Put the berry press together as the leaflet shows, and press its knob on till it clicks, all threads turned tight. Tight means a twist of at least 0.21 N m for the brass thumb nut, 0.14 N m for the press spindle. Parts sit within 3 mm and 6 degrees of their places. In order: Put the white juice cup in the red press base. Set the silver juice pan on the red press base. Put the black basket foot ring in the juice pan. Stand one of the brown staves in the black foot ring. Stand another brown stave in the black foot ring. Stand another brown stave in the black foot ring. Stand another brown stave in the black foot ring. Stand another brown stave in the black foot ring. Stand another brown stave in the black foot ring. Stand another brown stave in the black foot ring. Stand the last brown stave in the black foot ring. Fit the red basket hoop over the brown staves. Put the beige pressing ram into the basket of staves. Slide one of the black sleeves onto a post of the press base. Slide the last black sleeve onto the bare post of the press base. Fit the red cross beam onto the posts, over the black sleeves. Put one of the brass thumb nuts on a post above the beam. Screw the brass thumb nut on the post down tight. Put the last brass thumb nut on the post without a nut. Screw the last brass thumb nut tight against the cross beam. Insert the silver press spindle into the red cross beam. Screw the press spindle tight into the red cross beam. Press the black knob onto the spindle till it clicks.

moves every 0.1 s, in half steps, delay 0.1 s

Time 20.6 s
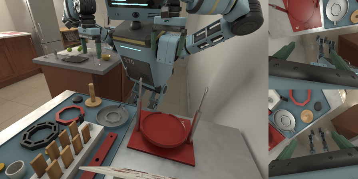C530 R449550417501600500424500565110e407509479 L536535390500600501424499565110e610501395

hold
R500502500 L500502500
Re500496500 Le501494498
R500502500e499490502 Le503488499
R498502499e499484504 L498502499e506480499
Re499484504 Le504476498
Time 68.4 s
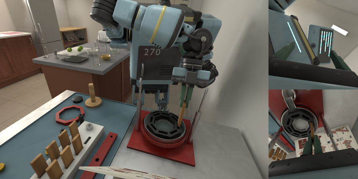C530 R548572343491594468596499471007e480498377 L571522420442420516564444447110e619605477

hold
R498512499
R498526499
R498532499
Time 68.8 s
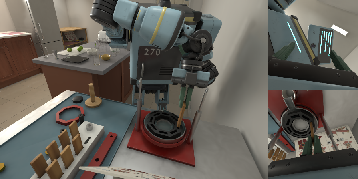C530 R548573343491594468596499471007e480499377 L571522420442420516564444447110e620605478

R500526500
R500514500
R500506500
hold
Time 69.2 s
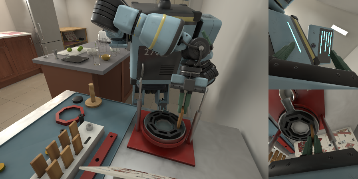C530 R547578343491594468596499471007e481502376 L571522420442420516564444447110e620605478

hold
R500498500500500500511
hold
hold
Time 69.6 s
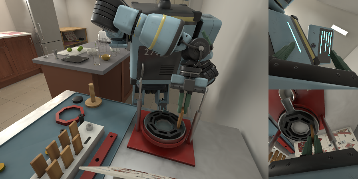C530 R547578343491594468596499471015e481502376 L571522420442420516564444447110e620605478

hold
R500496500
R500468500
R494438498500500500508e492464512
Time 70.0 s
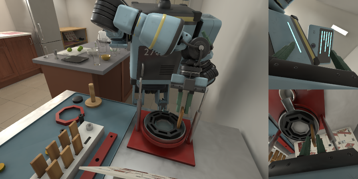C530 R547577343491594468596500471018e481502376 L571522420442420516564444447110e620605478

R467432492e467458513
R434444486e438468513
R411462481502502501500e421482513
R405466476e416484520
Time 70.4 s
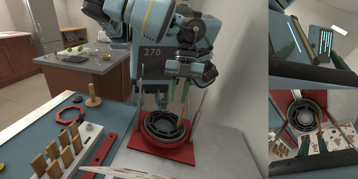C530 R538564340491594468596500471026e473494378 L571523420442420516564444447110e620605478

R404478478e418494521
R404482481e418498524
R401488478e419502527
R399494477e422506529
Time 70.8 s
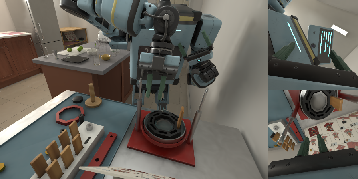C530 R516559335490594468596500471026e454492383 L571523420442420516564444447110e620605478

R399498477500502500500e428508531
R401506478
R403514479
R404522478
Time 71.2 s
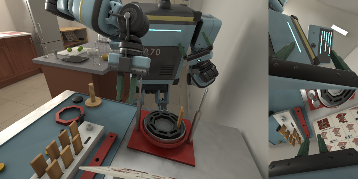C530 R494559330490594468595500470026e438495390 L571522420442420516564444447110e620605478

R405530479
R407536480e454524529
R413544482500502500500
R418550482
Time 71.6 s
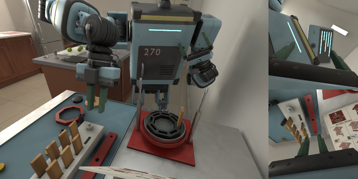C530 R473566326490594468595500470026e426501396 L571522420442420516564444447110e620605478

R429562483
R447564488
R470554494
R489536498e498510499
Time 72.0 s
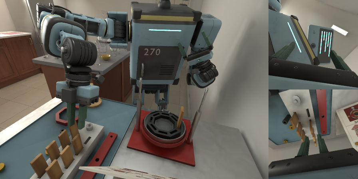C530 R459580323490594469595500469026e420509399 L571522420442420516564444447110e620605478

R500518500
hold
hold
R500500500
hold
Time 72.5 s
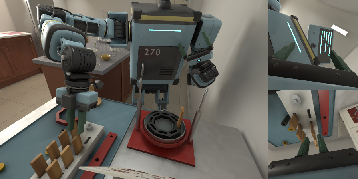C530 R459583323490594469595500469026e420510399 L571522420442420516564444447110e620605477

hold
hold
R503500499
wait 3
R499526502
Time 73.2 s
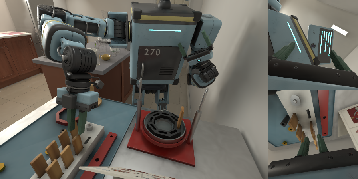C530 R459583323490594469595500469026e420510399 L571522420442420516564444447110e620605478

R499550502
R498552499
R499536497
R500520500
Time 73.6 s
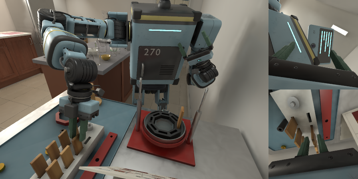C530 R459592323490594469595500469026e420513398 L571522420442420516564444447110e620605478

hold
hold
R502500501500500500474
hold
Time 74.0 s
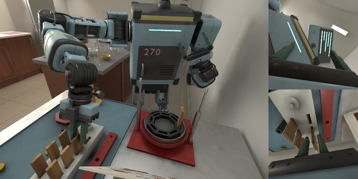C530 R459594323490594469595500469025e420515397 L571522420442420516564444447110e620605477

R500500500
hold
R500494500
R500468500
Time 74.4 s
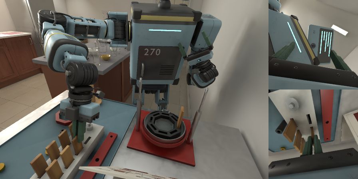C530 R459594323490594469595500469007e420515397 L571522420442420516564444447110e620605478

R502436501e496470509
R508412503e500456510
R519402504
R543408508
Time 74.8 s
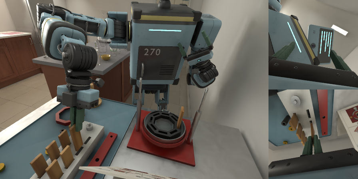C530 R460582323490594468595500469007e420509399 L571522420442420516564444447110e620605477

R565424515
R581436516
R591446519500498500500e544462474
R597456521e551462472
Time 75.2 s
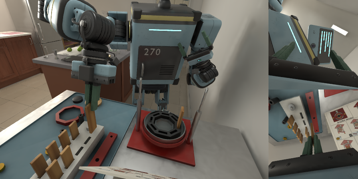C530 R475562326490594468595500469007e424501397 L571522420442420516564444447110e619605478

R598460523e555466472
R599468532e557470473
R598476541e555474477
R593492552500498500500e554478478
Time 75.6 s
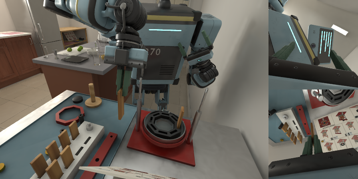C530 R497554332490594468595500470007e436493391 L571522420442420516564444447110e619605477

R589498558
R584516562
R575536556
R555562540e546512476
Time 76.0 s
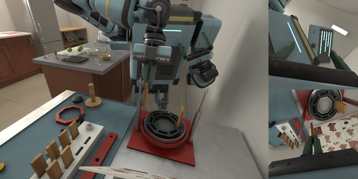C530 R516555345490594467596500471007e448489387 L571522421442420516564444447110e619605478

R532578524e533526477
R514568512500498500500e517528482
R505546503e510520490
R500524500
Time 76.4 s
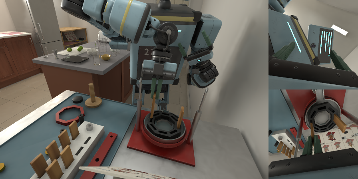C530 R523569350490594468596500471007e456493382 L571522420442420516564444447110e620605477

hold
hold
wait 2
R498514499
R499526502
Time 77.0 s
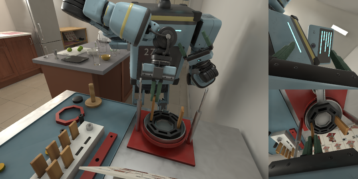C530 R523572350490594468596500471007e456495381 L571522420442420516564444447110e619605478

R499532502
R500528500
R500516500
hold
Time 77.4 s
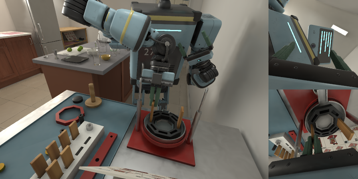C530 R523578350490594468596500471007e457498380 L571522420442420516564444447110e619605478

hold
R500502500500500500511
hold
hold
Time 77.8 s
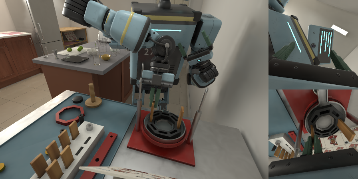C530 R523578351490594467596500471011e457498380 L571522420442420516564444447110e619605478

hold
R500480500
R500446500
R491422513503500499508e480456523
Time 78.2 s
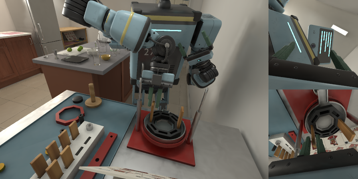C530 R523577351490594468596500471018e457498380 L571522420442420516564444447110e619605478

R474418535506502499500e463452533
R450432548507502497500
R422454546507500497500
R405480529508500498500
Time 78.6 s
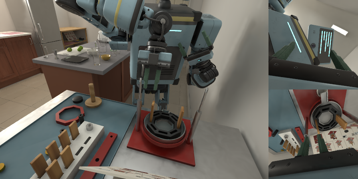C530 R519562355491595470596500471026e448489387 L571522420442420516564444447110e620605477

R396494507508502498500e405518554
R393504487511502498500e412528554
R398512472509500497500e426536549
R401518461508500498500e440538541
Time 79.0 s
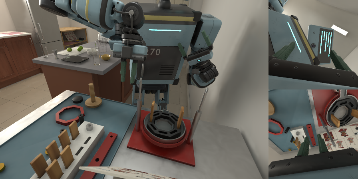C530 R495558359493597476595500470026e427493398 L571522420442420516564444447110e620605478

R402518455508502498500e455534534
R407520451508502498500e464530528
R410526448508502498500e475526519
R411532449506500499500
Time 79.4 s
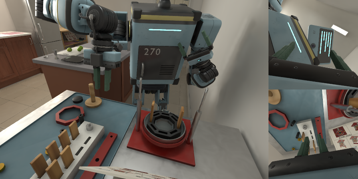C530 R473562349495598483595500469026e416501406 L571522420442420516564444447110e620605478

R414538449506500499500
R426554456508502498500
R443568466
R464566478503500499500
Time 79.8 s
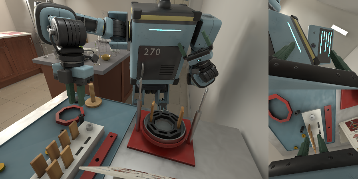C530 R454571339496599490595500469026e413507407 L571522420442420516564444447110e620605478

R482554490
R497532498e502502497
R502514501e501498498
hold
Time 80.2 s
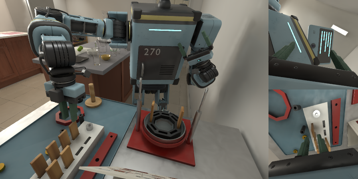C530 R449583336496600491595501469026e413511406 L571522420442420516564444447110e620605478

hold
hold
R500524500
R500548500
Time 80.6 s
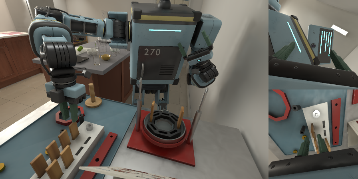C530 R450583336496600491595501469026e413511406 L571522420442420516564444447110e620605477

R500552500
R501538498
R500520500
hold
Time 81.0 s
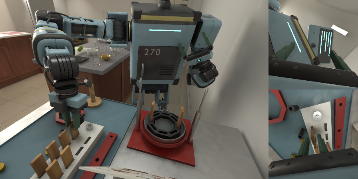C530 R450593336496600491595501469026e414515404 L571522420442420516564444447110e620605478

hold
R500500500500500500474
hold
hold
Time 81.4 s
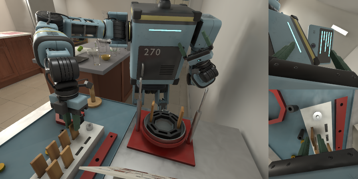C530 R450594336496600491595501469017e414515404 L571522420442420516564444447110e620605477

hold
R500494500
R500468500
R503438499e497476508
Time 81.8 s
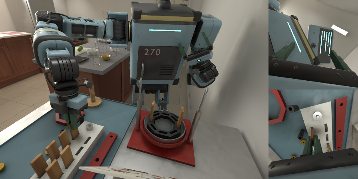C530 R450593336496600491595501469007e414515404 L571522420442420516564444447110e620605478

R520422499500506500500e506464502
R542420499500514500500e517462490
R567426497500520500500
R582440498502522501500
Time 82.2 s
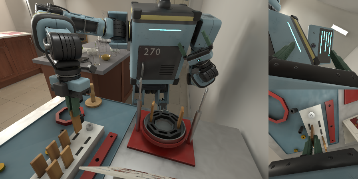C530 R456576336496599490592500462007e415508405 L571522421442420516564444447110e619605478

R590446496500524500500
R594456497501524498500e554466460
R597462496501524498500e564464456
R600466496500524500500
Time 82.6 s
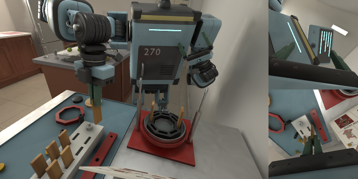C530 R476565335494600492584500446007e425501396 L571522420442420516564444447110e619605478

R602474497500522500500
R602476497498522499500
R602484497500524500500e580480465
R604488496500524500500e587480468
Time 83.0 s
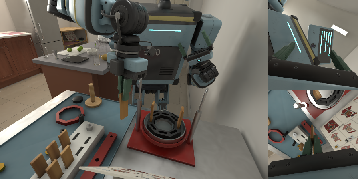C530 R496560334493599493575500434007e441496388 L571522420442420516564444447110e619605477

R604496496500524500500e588490471
R603506498500524500500e589500473
R602520497500524500500e592508476
R597526496498522499500e590514479
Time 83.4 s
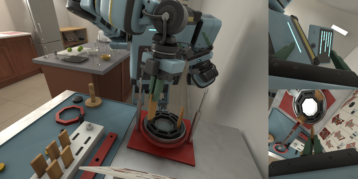C530 R521559334491599495559501419007e461494381 L571522420442420516564444447110e619605478

R587540497498518499500e582524483
R573548496498514499500e569530487
R544544499498508499500e543526491
R514538500500504500500e515522493
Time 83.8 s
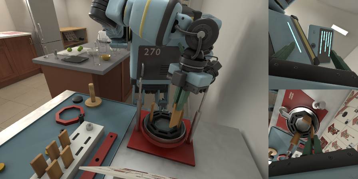C530 R539568333490599495548500412007e479498377 L571522420442420516564444447110e619605478

R501520498e502510497
R500506500
hold
hold
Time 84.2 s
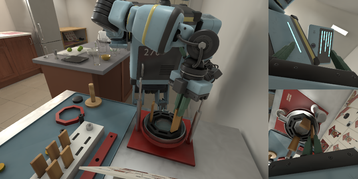C530 R540572333490599495547500412007e481501376 L571522420442420516564444447110e620605477

R500512500
R500526500
R500532500
R500528500
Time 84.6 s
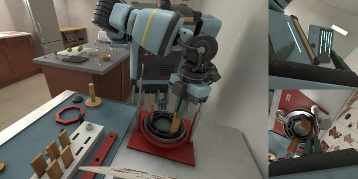C530 R540575333490599495547501412007e482503376 L571522420442420516564444447110e620605477

R500516500
hold
hold
R500500500500500500511
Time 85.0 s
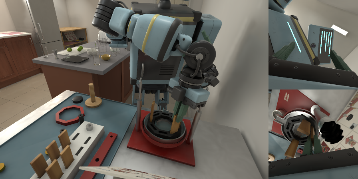C530 R540579333490599495547500412007e482505375 L571522420442420516564444447110e620605477

hold
hold
hold
hold
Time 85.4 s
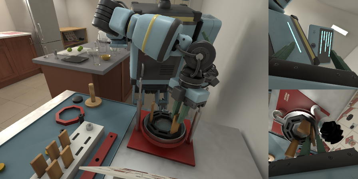C530 R540579333490599495547500412018e482505375 L571522420442420516564444447110e620605477

R500480500
R500448500500500500508e497472508
R481430496500494500500e485460511
R452430489498486503500
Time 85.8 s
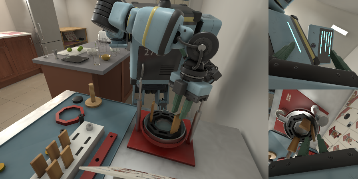C530 R540573333490599495547500412025e481502376 L571522420442420516564444447110e620605477

R428442482497482505500
R414458477498480506500
R407470473495478507500e435482514
R404480473495476507500e433484517
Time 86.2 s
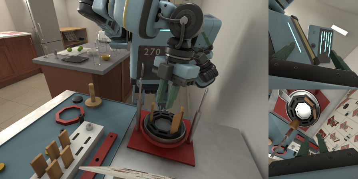C530 R526560330488599492558500419026e470495379 L571523420442420516564444447110e619605478

R402490474495476507500e430494517
R402500474494476505500e432500519
R403506475494476505500
R402512474494478505500
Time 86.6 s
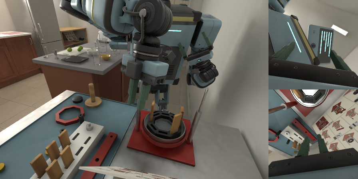C530 R502558323486598485574500432026e455494382 L571522420442420516564443447110e620605477

R404520473495478504500
R406522474495476504500e441516523
R408526476494478505500e447516524
R409530474492478504500e448524523
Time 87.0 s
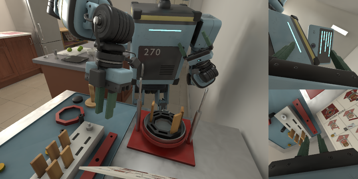C530 R483562318486597479583500445026e441497387 L571522420442420516564444447110e620605478

R410538475492476504500e450528524
R414550477494476505500e455534520
R427552479493480503500e464532517
R441562484494484501500
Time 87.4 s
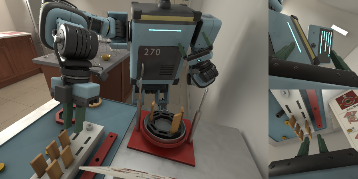C530 R462572312488595471593501462026e430503392 L571523420442420516564444447110e620605478

R462554488496490502500
R485546494499496502500
R497526498
hold
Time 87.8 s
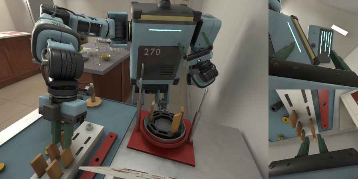C530 R455583310489594468595501469026e426510393 L571522420442420516564444447110e620605478

hold
R502500501
hold
R500516500
R500540500
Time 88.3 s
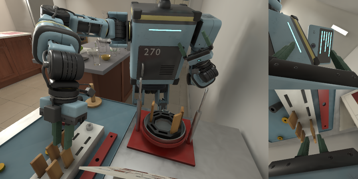C530 R455583310489594468595501468026e426510393 L571522420442420516564444447110e619605478

R500550500
R500544500
R500526500e503506495
R502510501e504498498
